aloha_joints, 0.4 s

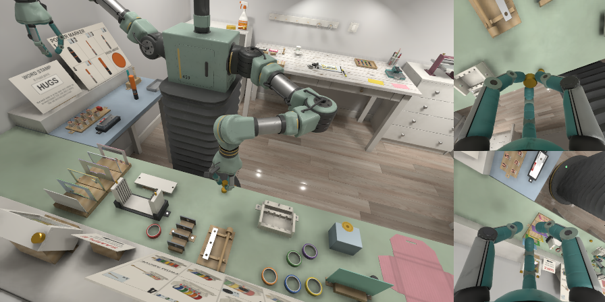R joints 7 126 7 103 -91 116 66, 322 -468 439, 0 0 -100, 0 100 0, 26, tips 0 -21 147, 18 10 146, -18 10 146. L joints 84 52 -89 114 -129 106 -55, 449 253 145, 1 0 -100, 11 -99 0, 20, tips 0 19 146, 15 -8 146, -15 -9 146. Torso joints 416. Base. Camera 911 359 742, -71 -17 -68, -29 95 6
[1.470, 0.905, -1.562, 1.989, -2.250, 1.851, -0.959, 0.14, 0.000, 0.019, 0.146, 0.015, -0.008, 0.146, -0.015, -0.009, 0.146, 0.117, 2.191, 0.115, 1.793, -1.584, 2.018, 1.148, 0.18, 0.000, -0.021, 0.147, 0.018, 0.010, 0.146, -0.018, 0.010, 0.146, 0.416, 0.000, 0.000, 0.000]

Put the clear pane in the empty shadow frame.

[1.470, 0.905, -1.562, 1.990, -2.250, 1.851, -0.958, 0.04, 0.000, 0.011, 0.143, 0.006, -0.002, 0.142, -0.005, -0.002, 0.140, 0.165, 2.160, 0.067, 1.806, -1.592, 2.031, 1.110, 0.18, 0.000, -0.021, 0.146, 0.018, 0.011, 0.146, -0.018, 0.011, 0.146, 0.416, 0.000, 0.000, 0.000]
